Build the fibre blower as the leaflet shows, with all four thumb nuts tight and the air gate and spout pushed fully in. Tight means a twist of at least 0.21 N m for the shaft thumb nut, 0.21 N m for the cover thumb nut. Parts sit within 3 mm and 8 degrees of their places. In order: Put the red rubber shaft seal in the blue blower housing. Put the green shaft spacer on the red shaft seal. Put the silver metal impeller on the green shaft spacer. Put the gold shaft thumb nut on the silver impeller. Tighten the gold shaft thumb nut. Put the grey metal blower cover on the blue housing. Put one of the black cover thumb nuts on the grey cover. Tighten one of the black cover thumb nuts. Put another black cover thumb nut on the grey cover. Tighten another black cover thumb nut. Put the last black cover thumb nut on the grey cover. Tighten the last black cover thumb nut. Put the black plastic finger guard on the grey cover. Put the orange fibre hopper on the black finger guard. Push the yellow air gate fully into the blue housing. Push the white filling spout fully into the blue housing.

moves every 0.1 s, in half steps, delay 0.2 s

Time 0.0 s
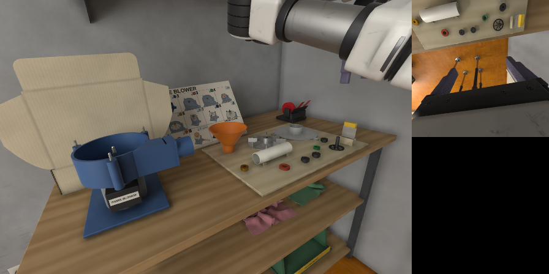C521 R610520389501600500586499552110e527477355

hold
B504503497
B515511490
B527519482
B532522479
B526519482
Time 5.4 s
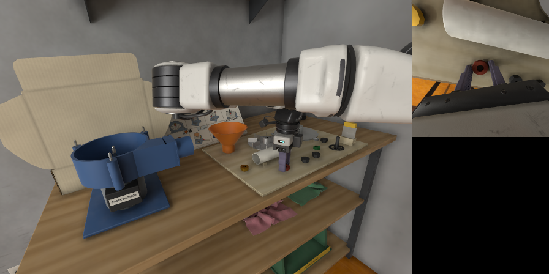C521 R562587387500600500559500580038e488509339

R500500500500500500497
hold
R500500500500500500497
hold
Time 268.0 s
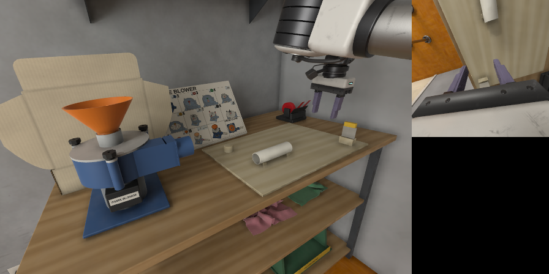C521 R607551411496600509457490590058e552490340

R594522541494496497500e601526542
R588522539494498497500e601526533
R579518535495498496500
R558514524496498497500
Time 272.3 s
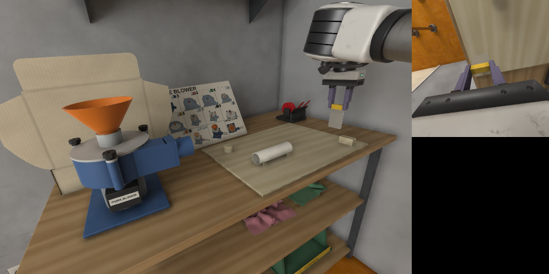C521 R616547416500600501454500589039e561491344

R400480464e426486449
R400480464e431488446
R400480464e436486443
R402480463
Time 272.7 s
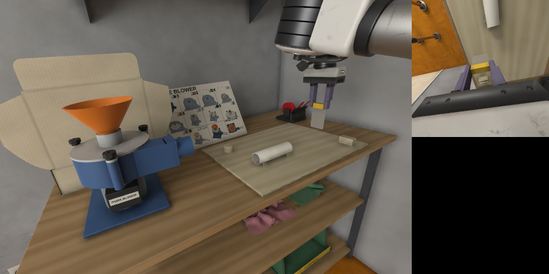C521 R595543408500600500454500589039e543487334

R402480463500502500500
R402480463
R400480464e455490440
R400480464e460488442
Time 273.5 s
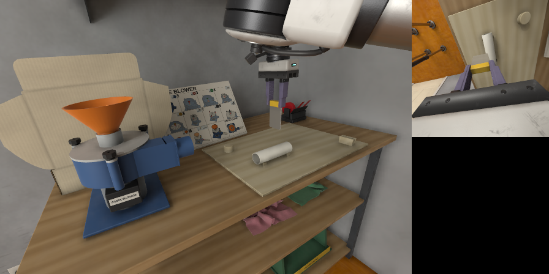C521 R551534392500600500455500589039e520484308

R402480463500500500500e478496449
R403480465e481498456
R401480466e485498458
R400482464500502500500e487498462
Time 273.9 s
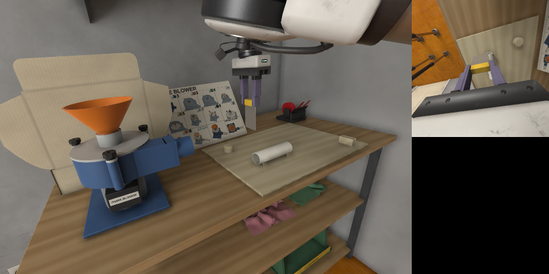C521 R530530385500600500456500590039e515483296

R402480463e490496467
R402480463e491498475
R401480466e495498478
R401482466e497496486
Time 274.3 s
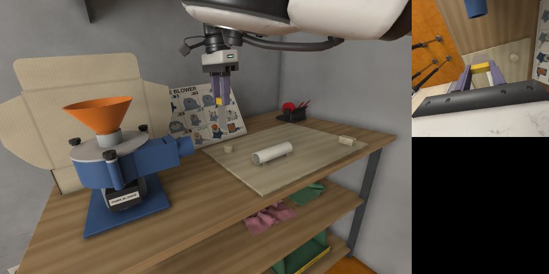C521 R508525377500600500457500590039e512483288

R402482463e497498490
R403484465500502500500e500500496
R408490467e500502504
R420496472e502502508
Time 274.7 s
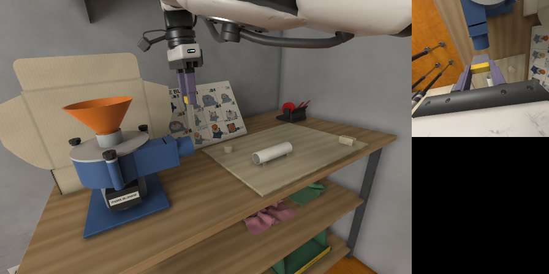C521 R487521369500600500457500590039e511482284

R450510483
R481522494
R497518499
hold
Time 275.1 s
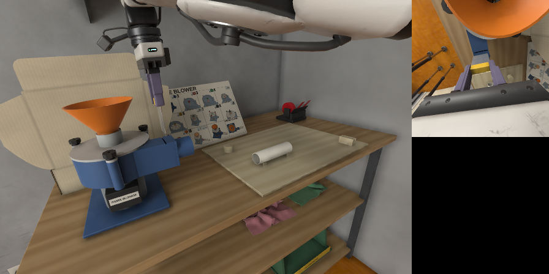C521 R470521363501600500458500591039e511484285

hold
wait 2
R503500501
hold
hold
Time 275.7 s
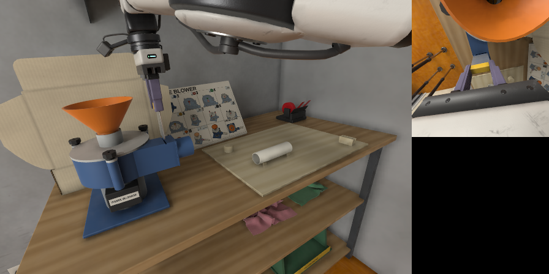C521 R470523363500600500458500591039e510484285

hold
R498506501
R496512500500502500500
R496512500
R498510501
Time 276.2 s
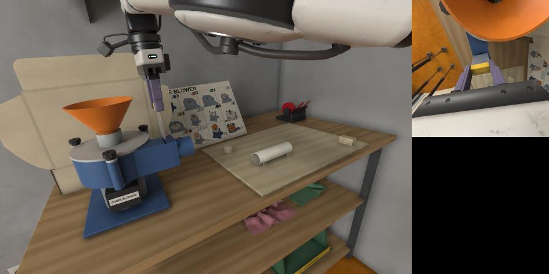C521 R470523363500600500458500591039e510484285

R503506501
R504504503
R504504503
R504502503
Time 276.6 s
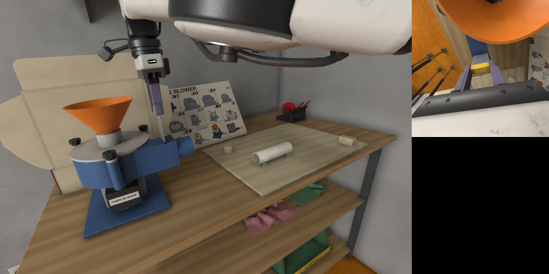C521 R470525363500600500459500591039e510486285

R503502501
R500504500
hold
R500502500
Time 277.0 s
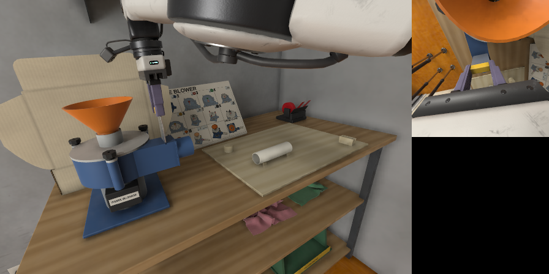C521 R470526364499600500458500591039e510486284

hold
hold
R500510500
R500522500
R500534500
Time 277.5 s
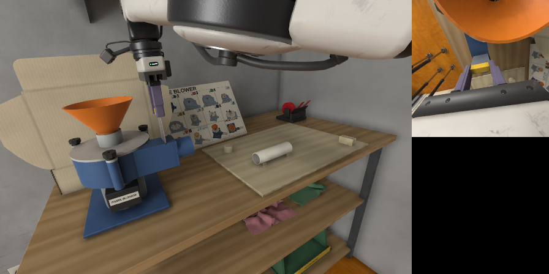C521 R470527364500600500459500591039e510486284

R500538500
R500542500e495514491
R500540500
R500534500
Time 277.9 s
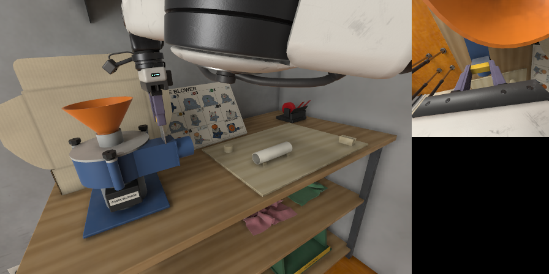C521 R470533363500600500459500591039e509490283

R500528500
R500520500
R500512500
R500506500
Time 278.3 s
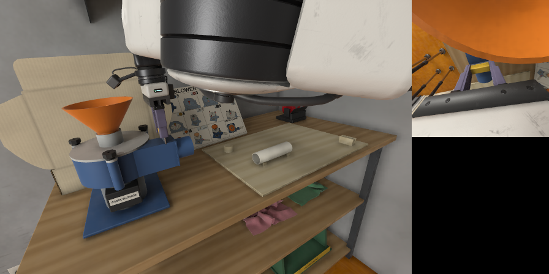C521 R470541363500600500459500591039e508493282

hold
hold
R500502500
R501500502500500500515
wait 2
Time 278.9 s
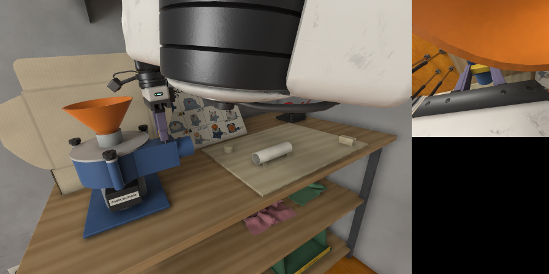C521 R470542363500600500459500591039e507493282

hold
hold
hold
hold
hold
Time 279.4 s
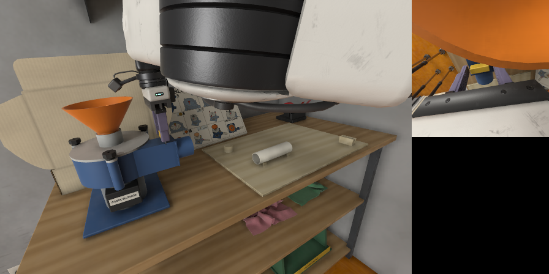C521 R470542364500600500459500591054e507493282

R500488500
R500474500500502500510
R504460500500512500500
R509458500500522500500
R520470499500530500500
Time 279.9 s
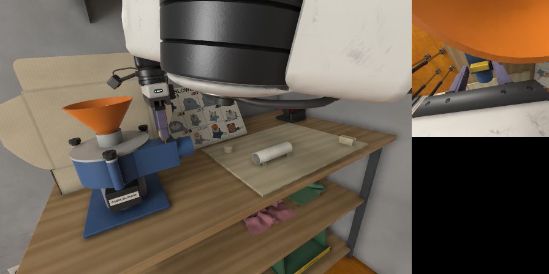C521 R470539364500600500459500591054e508492282

R529486499500536500500e500488487
R535498498500538500500e498492483
R539506497500538500500e495500482
R542512498500538500500e495504482
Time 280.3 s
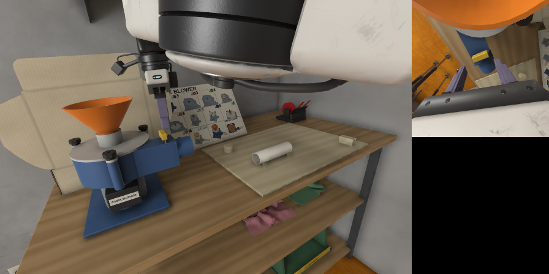C521 R474533363500600500480500598064e508489281

R542516498499536498500
R542516498499536498500
R542516503500538500500
R542516503500538500500
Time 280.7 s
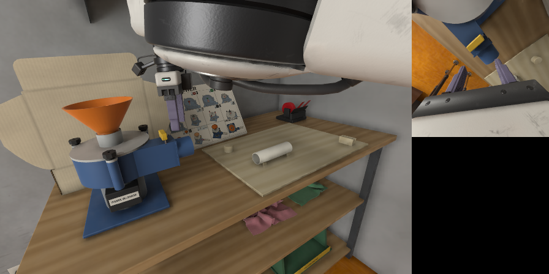C521 R484535363500600500511500599064e507490276

R540518504499536498500
R539518506499536498500
R540518508500536500500e499506498
R541516510502536499500e499504503
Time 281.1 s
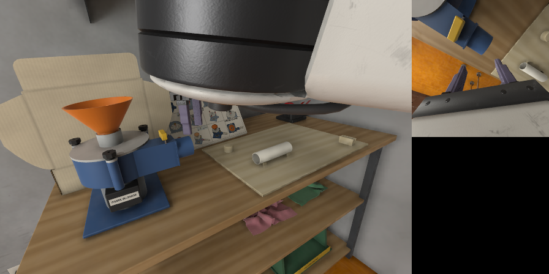C521 R492539364500600500535500594064e506493275

R540516511500538500500e499510507
R539518514500538500500e500508513
R537518514500536500500
R538518516499536498500
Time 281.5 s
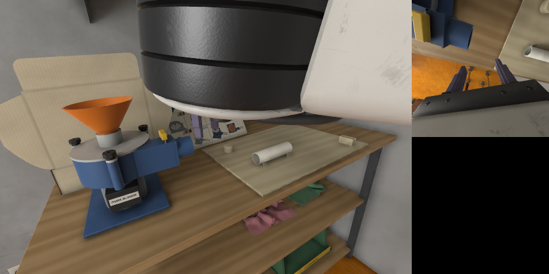C521 R501542366500600500560500580064e506494276

R537518519499538498500
R535518520500538500500
R534518523502536499500
R534518523502536499500e504506520
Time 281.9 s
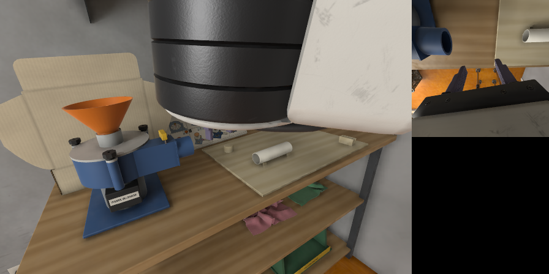C521 R509546369500600499580500560064e506497280

R535518524500536500500
R534516525500538500500
R532518526500538500500
R533518528500536500500
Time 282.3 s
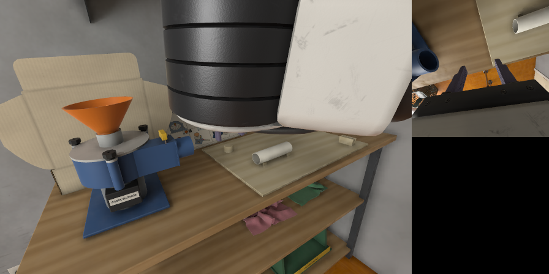C521 R517550374500600500593500536064e507499284

R535518527500536500500
R535518527500536500500
R535518527500538500500e510504528
R532518526502538499500
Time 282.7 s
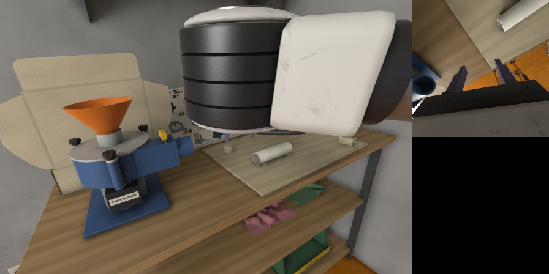C521 R524554380500600500600500508064e509502291

R532518526502536499500
R533518528500536500500
R535518527500536500500
R535518527500538500500
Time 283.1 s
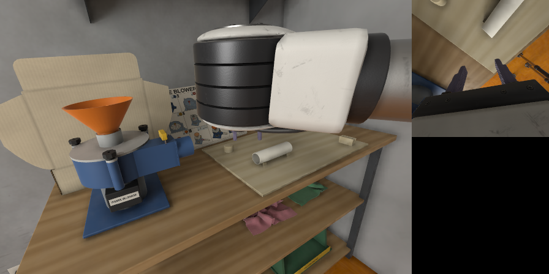C521 R531558386500600500598500480064e511504297

R532518526500538500500e515502528
R532518526500536500500
R535518527500536500500
R535518527500536500500
